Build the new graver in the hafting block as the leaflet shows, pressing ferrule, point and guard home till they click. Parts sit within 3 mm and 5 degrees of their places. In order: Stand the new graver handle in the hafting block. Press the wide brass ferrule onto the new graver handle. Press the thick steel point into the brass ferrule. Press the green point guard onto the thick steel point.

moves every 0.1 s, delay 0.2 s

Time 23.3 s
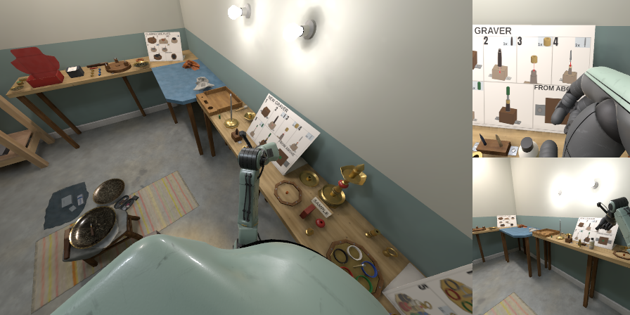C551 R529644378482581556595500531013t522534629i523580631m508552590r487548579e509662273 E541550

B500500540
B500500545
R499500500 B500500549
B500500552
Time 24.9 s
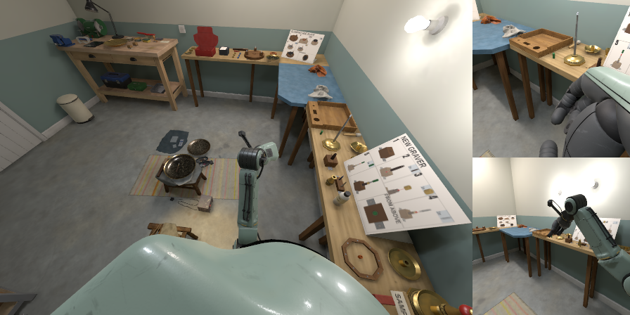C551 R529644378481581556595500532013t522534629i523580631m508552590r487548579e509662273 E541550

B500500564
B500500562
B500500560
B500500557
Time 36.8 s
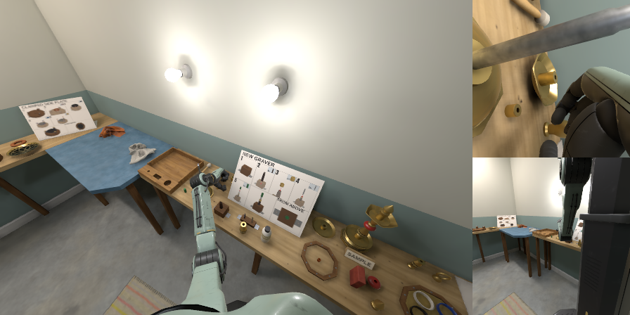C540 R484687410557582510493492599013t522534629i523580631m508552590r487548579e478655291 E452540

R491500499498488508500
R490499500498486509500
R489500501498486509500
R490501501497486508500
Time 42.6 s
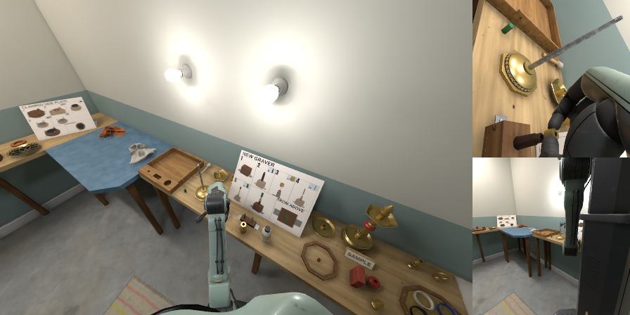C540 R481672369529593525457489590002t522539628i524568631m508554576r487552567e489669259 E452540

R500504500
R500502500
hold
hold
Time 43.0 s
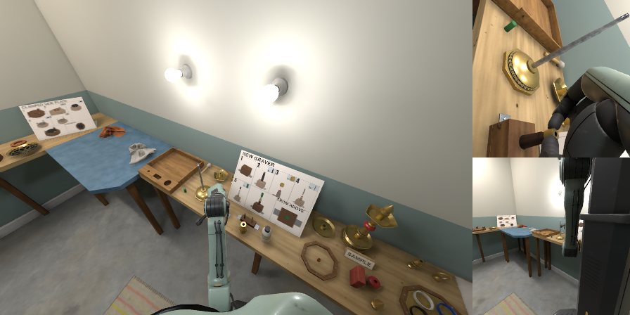C540 R481674369529592525457489590002t522539628i524568631m508554576r487552567e489669257 E452540

hold
R500503500t501507498i501493497m500500501r500499501
R500506500t501508497i501492496
R500506499t501509497i502491496
R500505499m500500499
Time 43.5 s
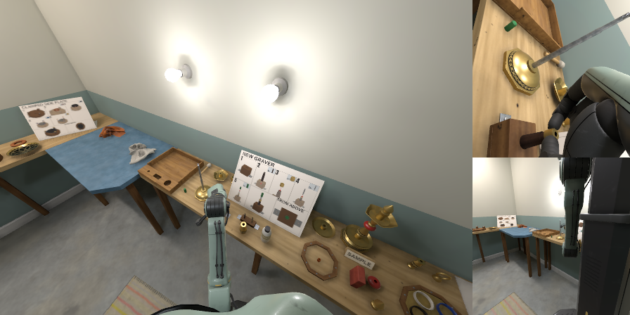C540 R481675369529592525457489590002t522539629i524568631m508554576r487552567e489669257 E452540

R500506500t502510496i502491495r499501500
R500506500t502512495i502489494
R500506500t503513494i502487493
Rt503515493i502486492
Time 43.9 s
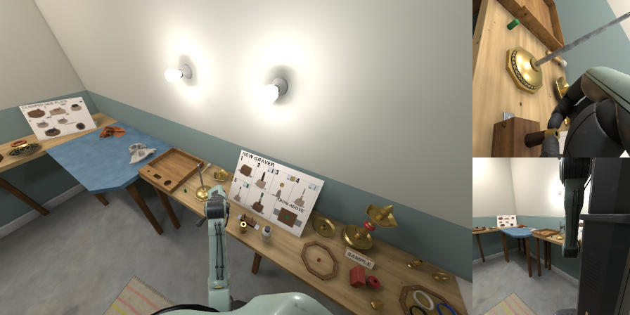C540 R481677370529592526457488590002t522540628i525568631m508554576r486552568e489669256 E452540

R500501500t503516493i502484491
R500498500t504518492i504483490
R500495501
R500493500t503516492i501484490r500500499
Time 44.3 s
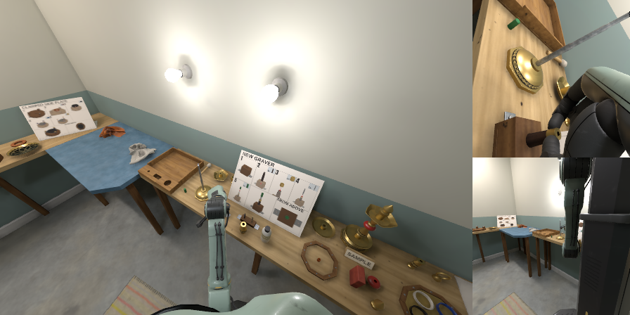C540 R481677369529592525457489590001t522540628i526568631m508554575r486552568e489669256 E452540

Rt503512494i503488493
R500498500t503508496i502491495m500501499
hold
hold
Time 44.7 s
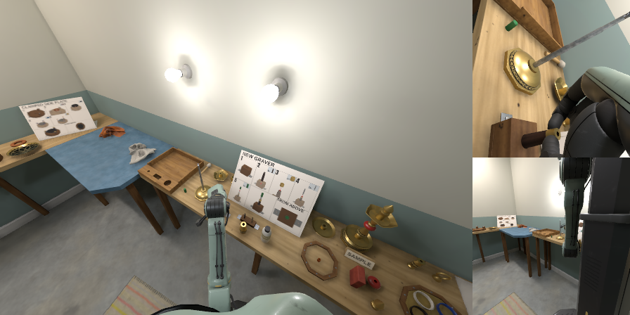C540 R481675369529592525457489590001t522540629i526568631m508554575r486552567e489669257 E452540

R500504500m500500501
R500507500
R500505500
hold
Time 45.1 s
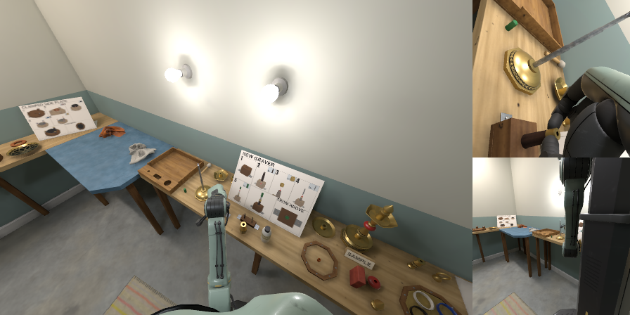C540 R481676369529592525457489590002t522540628i525568631m508555575r486552567e489669256 E452540

hold
Rt501504499i501496498
Rt500500501i500499500
Rt500499500i500501500
hold
Rt500499499i500501499
R500500500t500499500i500501500
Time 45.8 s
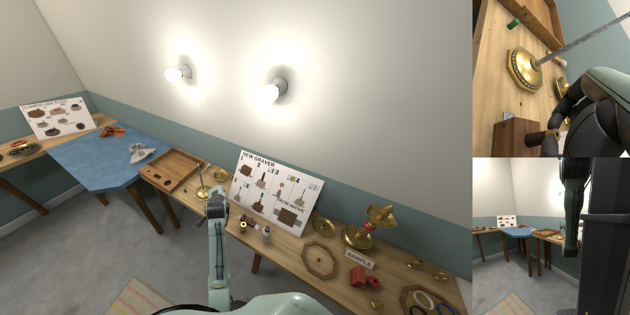C540 R481677369529592525457489590004t522538629i525569631m508555576r486552567e489669256 E452540

Rt500494501i499505500m500500501r500500501
Rt500492501i498511500m500499506r500498505
Rt500495500i498508499m500498509r500499506
Rt500500499i499504499m500498509r500499506
Rm500499507r501499507
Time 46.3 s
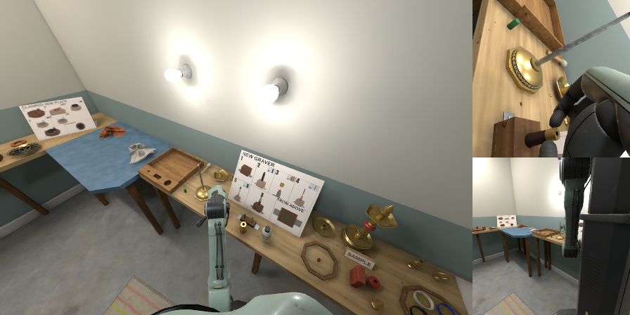C540 R481677369529592525457489590015t522531629i523578631m508553581r486550571e489669256 E452540

Rt500503500m500500505
Rr501498505
hold
Rm500500501r500499502
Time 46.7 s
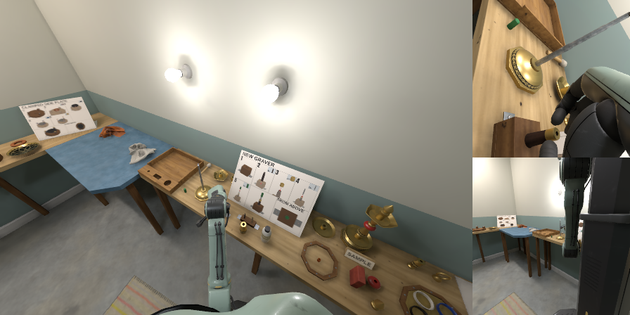C540 R481677369529592525457489590012t522534629i523578630m508552589r487549579e489669256 E452540

R499496499t500502500i500497500
R497489497t500501499i500498499
R496479495t501507497i501493497m500500498r500501497
R496471493500501500500t500502500i500499500m500500501r499500500
R502466489500503499500t500503499i500496499m500500499r500500499
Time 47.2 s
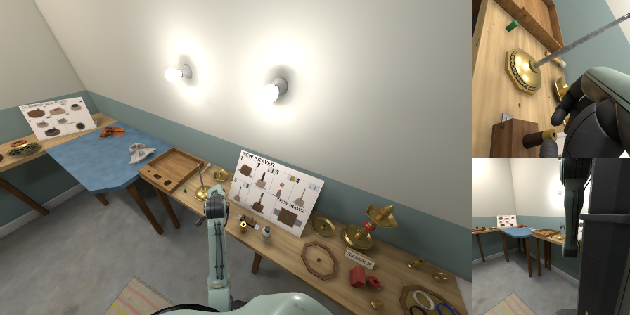C540 R480673368529592525457489590009t522536629i524576630m508552589r487548580e488669258 E452540

R513465484499507497500t500497501i500502502m500500501r500500502
R527475481499510496500t500499500i500499500r500500501
R539492481500513496500t500498501i500502501
R545506482500514496500t500500501
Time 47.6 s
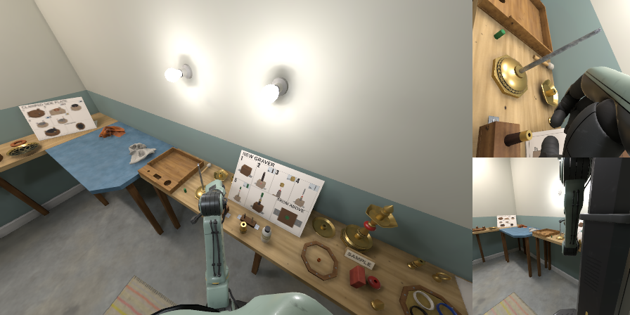C540 R484659363533591524463489592006t522538628i524574630m508552589r487549579e488668262 E452540

R546514484499514495500
R544519487499513495500
R542523488499512496500
R536524490499510496500
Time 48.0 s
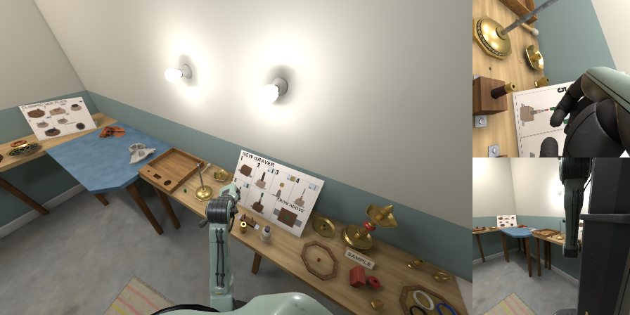C540 R504662355542589516482491598007t522537629i524575630m508552589r486548580e490670253 E452540

R527523493500506497500
R517520496500503498500
R509515498500502498500
R504509500
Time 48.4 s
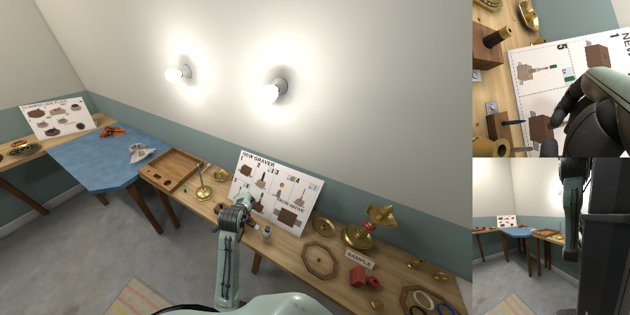C540 R518672351547588510494492600007t522537629i524575630m508552589r486548580e491671245 E452540

R501504500
hold
hold
R502505500
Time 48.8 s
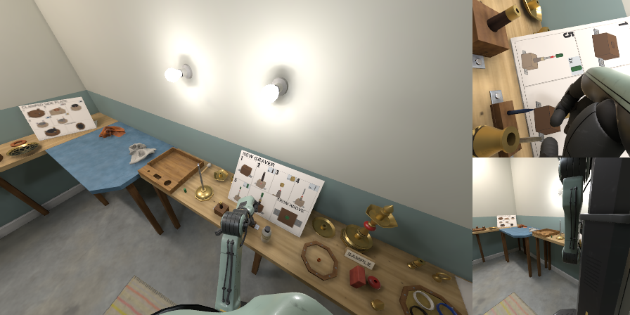C540 R520675351548587509495492600007t522537629i524575630m508552589r486548580e491671243 E452540

R503511500500501500500
R504516501
R505518501
R504514500500500500500
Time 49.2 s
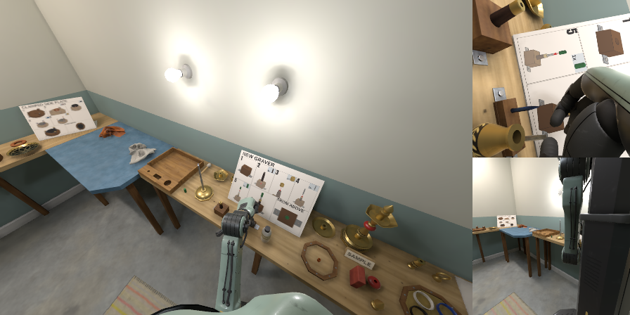C540 R521679351548587509496492600007t522537629i524575630m508552589r486548580e491671241 E452540

R501509500
R500504500
hold
hold
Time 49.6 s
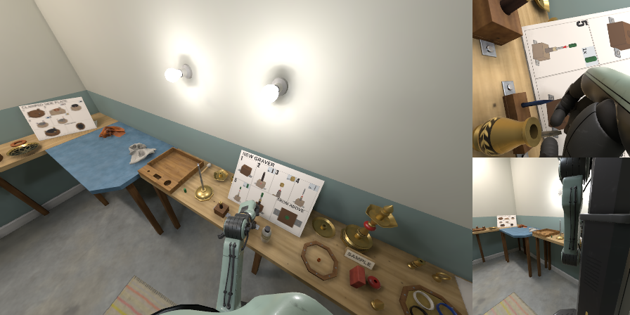C540 R522684351548587508496493600007t522537629i524575630m508552589r486548580e491671239 E452540

R500500500t500503500i500497501
Rt500505500i500496501
Ri500495500
Rt500503500i501494500
Rt500502500i501494500
Rt500502500i501495500
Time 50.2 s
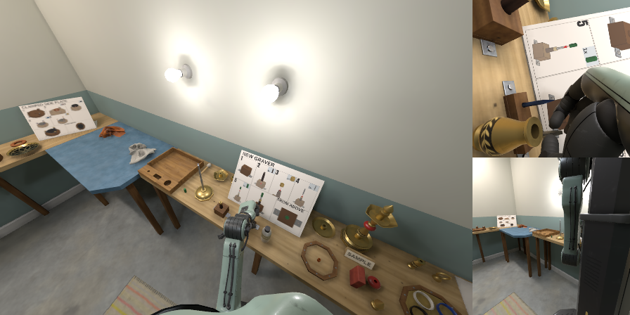C540 R522684351548587509496492600001t522542629i524571631m508552589r486548580e491671239 E452540

Rt500503500i501495500
Rt500504500
Rt500501498i500498498
Rt501505496i501495496m500500497r500500497
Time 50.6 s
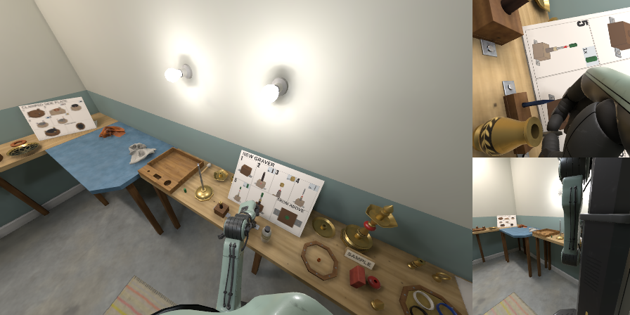C540 R522684351548587509496492600000t522543629i525565631m508552589r486548580e491671239 E452540

Rt501509495i501491494m500500496r500500496
Rt501509495
Rt501510496i501491495m500500496r500500496
Rm500500496
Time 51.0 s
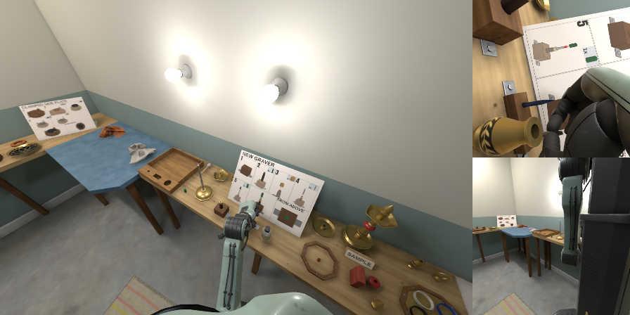C540 R522684351548587509496492600000t522544628i525564630m508552586r486548577e491671239 E452540

Rm500500496r500500497
Rt502508497i502492496m500500496r500501497
Rt501505498i501495498m500500496r500501497
R500497500t501504498r500501497
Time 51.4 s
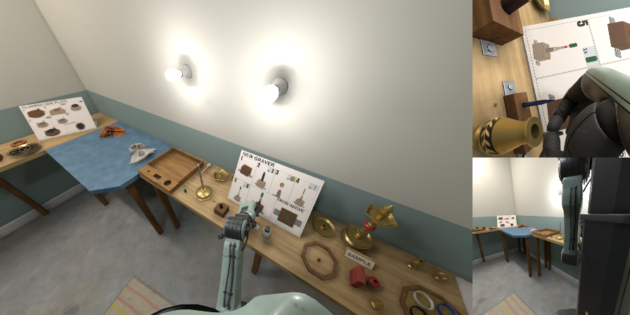C540 R522684351548587509496492600000t522545628i525565631m508553582r486548573e491671239 E452540

R500491500m500500497r500501497
R500482500m500501497
R499474500r500501498
R495465501500501500500m500501499r500502498
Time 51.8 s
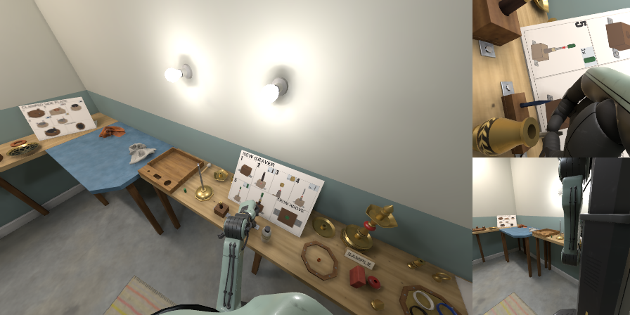C540 R522681351548587509496492600000t522544629i525564631m508553577r486550569e491671241 E452540

R488457502500502500500t501505497i501495497
R477458506500503499500t501507497i501494496
R465467513500503499500i501493496
R457476520500504499500t502509496i502492495
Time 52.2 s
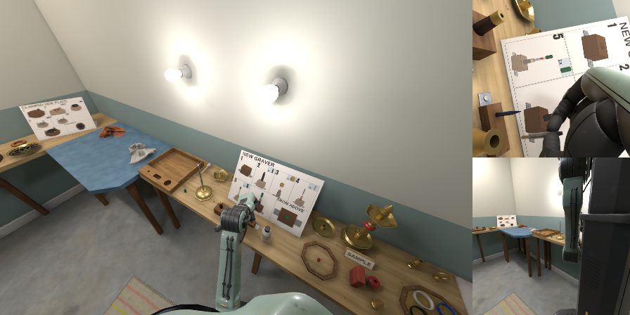C540 R518664352549587509498491600000t522544628i525564631m508554576r486552567e491670253 E452540

R453482523500504499500t502510495i502491495
R452488523500504500500
R453494523500504500500i501490494
R460502521500503500500
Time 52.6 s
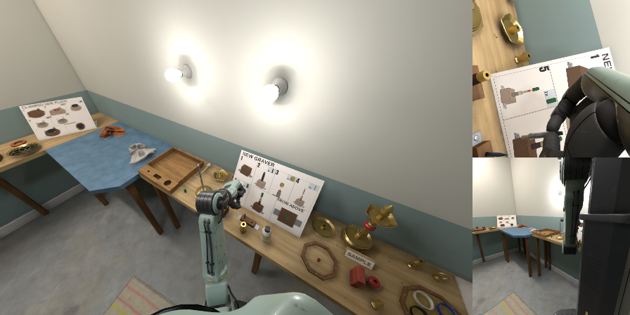C540 R499654360551586506503491600000t522544628i526564631m508554576r486552567e484666269 E452540

R470511515500502500500
R482516509
R493514503
R499509500
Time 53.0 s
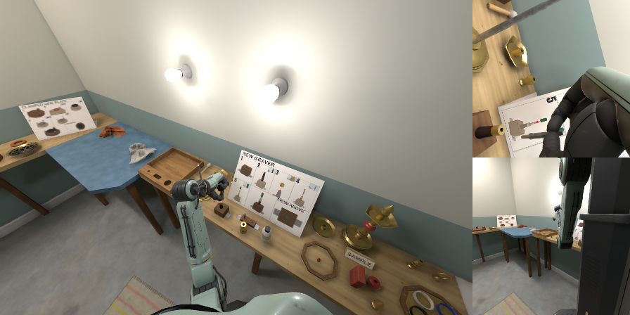C540 R483657368551586503508491599000t522544628i525564631m508554576r486552567e478663274 E452540

hold
hold
hold
hold
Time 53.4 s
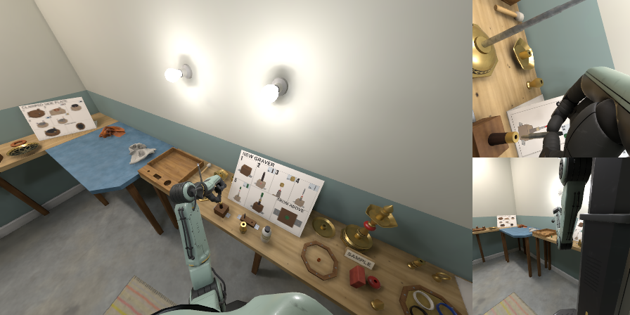C540 R482660368551586504508491599000t522544628i525564631m508554576r486552567e478664272 E452540

R501500500
hold
R501500500
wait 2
R499501500499501501500
